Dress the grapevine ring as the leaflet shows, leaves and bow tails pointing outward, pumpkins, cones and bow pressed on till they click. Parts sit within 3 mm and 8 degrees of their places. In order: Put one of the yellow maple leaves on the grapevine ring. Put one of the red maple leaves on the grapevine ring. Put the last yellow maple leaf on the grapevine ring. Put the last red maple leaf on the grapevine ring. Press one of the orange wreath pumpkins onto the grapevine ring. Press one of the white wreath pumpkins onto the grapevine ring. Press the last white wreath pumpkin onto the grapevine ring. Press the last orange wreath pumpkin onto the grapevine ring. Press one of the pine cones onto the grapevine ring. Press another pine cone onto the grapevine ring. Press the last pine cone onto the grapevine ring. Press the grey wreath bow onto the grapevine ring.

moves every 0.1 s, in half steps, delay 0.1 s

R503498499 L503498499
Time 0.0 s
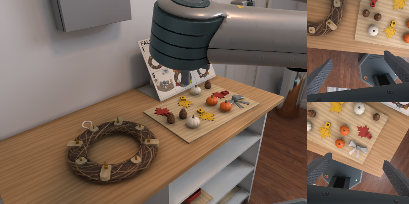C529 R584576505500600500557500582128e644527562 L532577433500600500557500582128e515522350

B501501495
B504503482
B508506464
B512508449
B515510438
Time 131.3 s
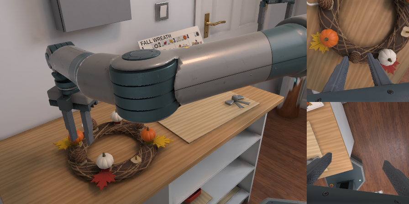C529 R639576554501600500596499527128e722526560 L444614406500600500595500468046e499540341

L613478575498512499500
L619492580499514497500
L623498581501514498500
L623500581501514498500
L623500581501512498500e480502542
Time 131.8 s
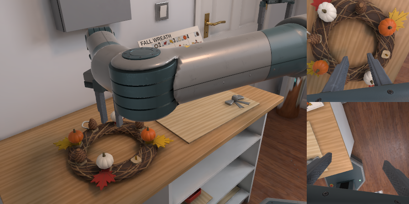C529 R639576554501600500596499527128e722526560 L467610421499600500591501459046e499540341

L621498580501512498500e477502553
L621498582501512498500e475502559
L621498580501514498500e474504567
L621500580501514498500
L621498580501514498500
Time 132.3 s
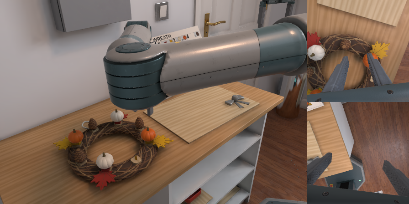C529 R639576554501600500596499527128e722527560 L491610438499600500587501451046e495541351

L621498580501512498500
L621498580501512498500
L619498580501512498500
L619498580501514498500e483508622
L620500578501514498500e491506636
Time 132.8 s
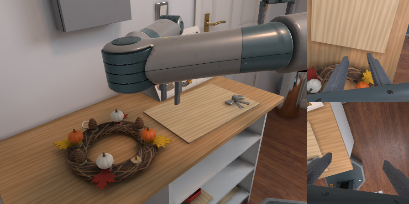C529 R639576554501600500596499527128e722526560 L515610454499600500583501444046e490543371

L620498578501514498500
L619498580501512498500
L619498580500512500500
L619498580500512500500
L620498578500514500500
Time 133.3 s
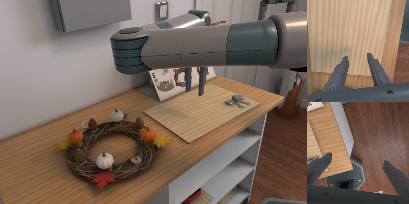C529 R639576554501600500596500527128e722527560 L539611471499600500577500436046e489544399

L620498578501514498500e538506647
L618498577501514498500
L618498579501512498500
L618500579501512498500
L618502579503512499500
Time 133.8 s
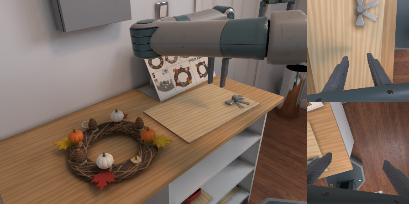C529 R639576554501600500596500527128e722526560 L564610487500600499571500429046e498546430

L618508577502514501500
L608524571502514501500
L587552557502512501500
L560572538501510498500
L533576519501508498500
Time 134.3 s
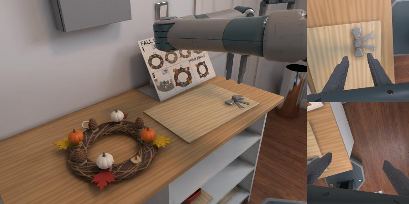C529 R640576554500600500596500527128e722526560 L586618502499600499564500423046e515551457

L514560508503506499500e512536507
L504536501503504499500
hold
hold
hold
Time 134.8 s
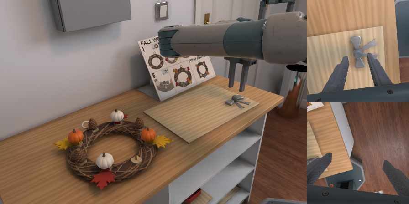C529 R639576554500600500596500527128e722526559 L588625504500600500561500421046e517556458

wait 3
L500498496
L498500495
hold
L498500495
hold
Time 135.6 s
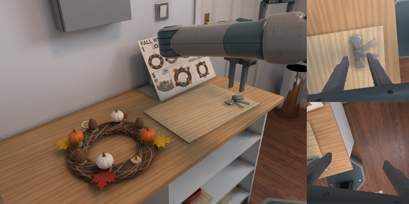C529 R639576554500600500596500527128e722526559 L588626503500600500561500421046e517556457

hold
L499500497500500500496
L501518498
L501540498
L501560498
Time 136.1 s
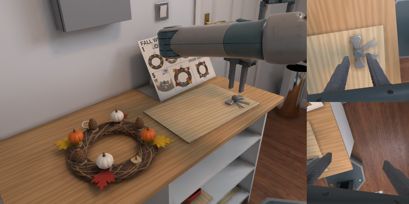C529 R639576554500600500596500527128e722526559 L588627503500600500561500421042e517556457

L499568497
L499558497
L501544498
L501524498
hold
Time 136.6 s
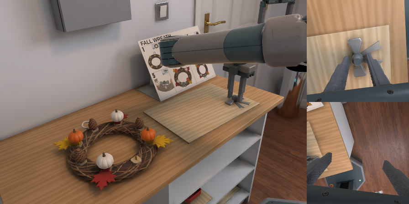C529 R639576554500600500596500527128e722526559 L588639503500600500561500421042e518564456

hold
hold
hold
L499498497500500500460
L499498497500500500460
L499498497500500500466
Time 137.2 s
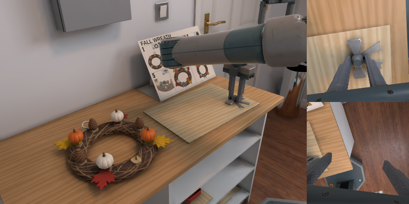C529 R639576554500600500596500527128e722526559 L588640503500600500561500421026e518565456

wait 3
L501482498
L499462497
L496430494
L492404488500498500500
L477382476
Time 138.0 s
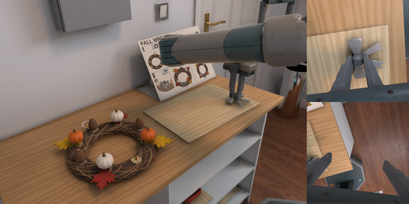C529 R639576554500600500596500527128e722526559 L588635503500600500561500421026e517562456

L462376460500496500500e458418469
L441384441
L426402425
L411426408498496499500
L402448398
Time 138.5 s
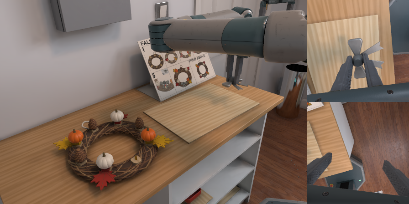C529 R639576554500600499596500527128e722527559 L580612495500600501563501422026e508547449

L395470394
L393484393497498501500
L392494390497496501500
L394498391
L394500391500496500500e463492321
